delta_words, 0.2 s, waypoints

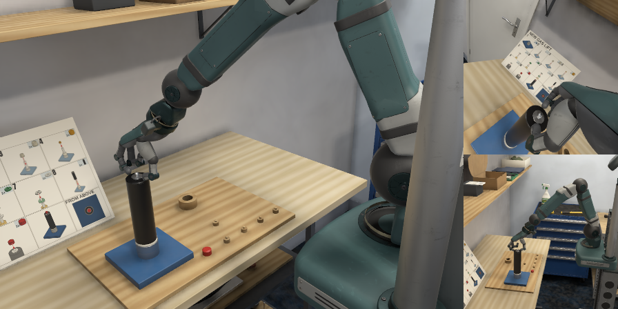R -225 439 833, -8 99 -12, -82 0 57, 23, tips 16 21 107, 17 73 107, 6 44 69. Base. Camera 665, -2 43 90, 100 5 0

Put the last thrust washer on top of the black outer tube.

R up 4 tipaway 0 open 4t499497499i500501500m500500505 B500500500
